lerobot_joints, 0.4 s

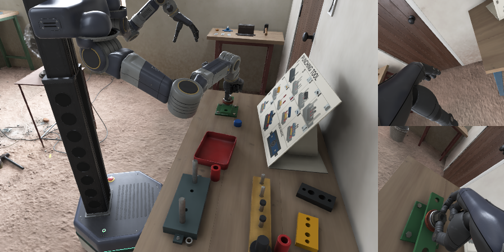R joints 30 72 -83 77 80 -56 -15, 566 -39 889, 0 0 -100, 54 84 0, 8, tips 17 30 107, 18 63 108, 6 44 64, -9 41 57, -21 40 52. L joints 78 73 -54 116 70 -96 24, 425 337 1052, 0 0 -100, -100 0 0, 96, tips 15 12 123, 21 -106 124, 4 -106 125, -13 -107 122, -28 -104 102. Torso joints 550. Base. Camera 227 -1031 1425, 13 82 -55, 99 -15 0
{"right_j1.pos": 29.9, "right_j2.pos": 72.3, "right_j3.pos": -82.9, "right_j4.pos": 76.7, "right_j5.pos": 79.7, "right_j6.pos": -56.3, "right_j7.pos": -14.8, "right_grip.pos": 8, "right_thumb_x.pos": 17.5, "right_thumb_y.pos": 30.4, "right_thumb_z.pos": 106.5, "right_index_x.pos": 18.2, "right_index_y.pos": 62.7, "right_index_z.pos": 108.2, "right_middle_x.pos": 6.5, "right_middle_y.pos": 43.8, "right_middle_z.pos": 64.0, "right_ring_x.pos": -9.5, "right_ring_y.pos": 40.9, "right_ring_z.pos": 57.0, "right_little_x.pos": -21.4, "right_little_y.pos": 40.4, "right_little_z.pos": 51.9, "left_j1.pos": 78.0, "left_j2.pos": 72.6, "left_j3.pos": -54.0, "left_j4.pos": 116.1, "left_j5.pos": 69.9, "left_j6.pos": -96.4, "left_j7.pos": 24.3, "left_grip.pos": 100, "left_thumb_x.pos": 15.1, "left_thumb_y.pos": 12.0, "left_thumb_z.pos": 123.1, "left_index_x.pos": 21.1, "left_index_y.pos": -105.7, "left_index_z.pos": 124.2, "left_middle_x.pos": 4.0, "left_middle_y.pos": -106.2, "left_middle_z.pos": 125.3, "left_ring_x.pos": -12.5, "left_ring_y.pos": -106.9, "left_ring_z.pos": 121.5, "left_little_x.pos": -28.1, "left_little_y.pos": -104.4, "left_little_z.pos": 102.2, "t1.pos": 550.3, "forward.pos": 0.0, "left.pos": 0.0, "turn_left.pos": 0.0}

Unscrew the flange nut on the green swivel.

{"right_j1.pos": 17.9, "right_j2.pos": 74.0, "right_j3.pos": -74.8, "right_j4.pos": 50.9, "right_j5.pos": 102.6, "right_j6.pos": -78.0, "right_j7.pos": -72.0, "right_grip.pos": 0, "right_thumb_x.pos": 19.4, "right_thumb_y.pos": 46.4, "right_thumb_z.pos": 97.5, "right_index_x.pos": 21.2, "right_index_y.pos": 44.7, "right_index_z.pos": 98.2, "right_middle_x.pos": 6.5, "right_middle_y.pos": 44.8, "right_middle_z.pos": 62.7, "right_ring_x.pos": -10.5, "right_ring_y.pos": 41.8, "right_ring_z.pos": 56.2, "right_little_x.pos": -21.5, "right_little_y.pos": 41.8, "right_little_z.pos": 50.6, "left_j1.pos": 78.0, "left_j2.pos": 72.6, "left_j3.pos": -54.0, "left_j4.pos": 116.1, "left_j5.pos": 69.9, "left_j6.pos": -96.4, "left_j7.pos": 24.3, "left_grip.pos": 100, "left_thumb_x.pos": 15.1, "left_thumb_y.pos": 12.0, "left_thumb_z.pos": 123.1, "left_index_x.pos": 21.1, "left_index_y.pos": -105.7, "left_index_z.pos": 124.2, "left_middle_x.pos": 4.0, "left_middle_y.pos": -106.2, "left_middle_z.pos": 125.3, "left_ring_x.pos": -12.5, "left_ring_y.pos": -106.9, "left_ring_z.pos": 121.5, "left_little_x.pos": -28.1, "left_little_y.pos": -104.4, "left_little_z.pos": 102.2, "t1.pos": 550.5, "forward.pos": -0.1, "left.pos": -0.2, "turn_left.pos": 0.0}
